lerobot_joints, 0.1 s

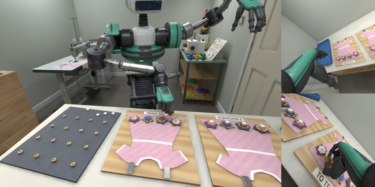R joints 85 19 -98 98 -142 75 -94, 511 46 848, 3 0 -100, 100 6 3, 12, tips 17 27 107, 18 64 108, 7 44 65, -10 42 58, -22 41 53. L joints 17 110 19 103 106 -77 20, 446 396 1221, 0 0 -100, -100 0 0, 96, tips 15 12 123, 21 -106 124, 4 -106 125, -13 -107 122, -28 -104 102. Torso joints 247. Base. Camera 1083 -152 1264, -89 10 -45, 13 99 -3
{"right_j1.pos": 84.9, "right_j2.pos": 19.1, "right_j3.pos": -97.7, "right_j4.pos": 98.1, "right_j5.pos": -142.1, "right_j6.pos": 74.6, "right_j7.pos": -93.6, "right_grip.pos": 13, "right_thumb_x.pos": 17.4, "right_thumb_y.pos": 27.0, "right_thumb_z.pos": 107.3, "right_index_x.pos": 17.7, "right_index_y.pos": 64.5, "right_index_z.pos": 108.2, "right_middle_x.pos": 6.6, "right_middle_y.pos": 44.4, "right_middle_z.pos": 64.5, "right_ring_x.pos": -10.3, "right_ring_y.pos": 41.6, "right_ring_z.pos": 58.0, "right_little_x.pos": -21.6, "right_little_y.pos": 40.7, "right_little_z.pos": 52.5, "left_j1.pos": 17.0, "left_j2.pos": 110.0, "left_j3.pos": 19.3, "left_j4.pos": 103.4, "left_j5.pos": 105.5, "left_j6.pos": -77.3, "left_j7.pos": 19.5, "left_grip.pos": 100, "left_thumb_x.pos": 15.0, "left_thumb_y.pos": 12.0, "left_thumb_z.pos": 123.1, "left_index_x.pos": 21.1, "left_index_y.pos": -105.7, "left_index_z.pos": 124.2, "left_middle_x.pos": 4.0, "left_middle_y.pos": -106.2, "left_middle_z.pos": 125.3, "left_ring_x.pos": -12.5, "left_ring_y.pos": -106.9, "left_ring_z.pos": 121.5, "left_little_x.pos": -28.2, "left_little_y.pos": -104.4, "left_little_z.pos": 102.2, "t1.pos": 247.4, "forward.pos": 0.0, "left.pos": 0.0, "turn_left.pos": 0.0}

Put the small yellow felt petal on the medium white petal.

{"right_j1.pos": 84.2, "right_j2.pos": 14.3, "right_j3.pos": -96.6, "right_j4.pos": 92.5, "right_j5.pos": -141.9, "right_j6.pos": 80.4, "right_j7.pos": -87.2, "right_grip.pos": 0, "right_thumb_x.pos": 16.9, "right_thumb_y.pos": 29.9, "right_thumb_z.pos": 105.6, "right_index_x.pos": 18.5, "right_index_y.pos": 59.1, "right_index_z.pos": 106.1, "right_middle_x.pos": 6.6, "right_middle_y.pos": 44.4, "right_middle_z.pos": 64.5, "right_ring_x.pos": -10.6, "right_ring_y.pos": 41.9, "right_ring_z.pos": 57.8, "right_little_x.pos": -21.1, "right_little_y.pos": 40.7, "right_little_z.pos": 52.4, "left_j1.pos": 17.0, "left_j2.pos": 110.0, "left_j3.pos": 19.3, "left_j4.pos": 103.4, "left_j5.pos": 105.6, "left_j6.pos": -77.3, "left_j7.pos": 19.5, "left_grip.pos": 100, "left_thumb_x.pos": 15.0, "left_thumb_y.pos": 12.0, "left_thumb_z.pos": 123.1, "left_index_x.pos": 21.1, "left_index_y.pos": -105.7, "left_index_z.pos": 124.2, "left_middle_x.pos": 4.0, "left_middle_y.pos": -106.2, "left_middle_z.pos": 125.3, "left_ring_x.pos": -12.5, "left_ring_y.pos": -106.9, "left_ring_z.pos": 121.5, "left_little_x.pos": -28.2, "left_little_y.pos": -104.4, "left_little_z.pos": 102.2, "t1.pos": 247.4, "forward.pos": 0.0, "left.pos": 0.0, "turn_left.pos": 0.0}
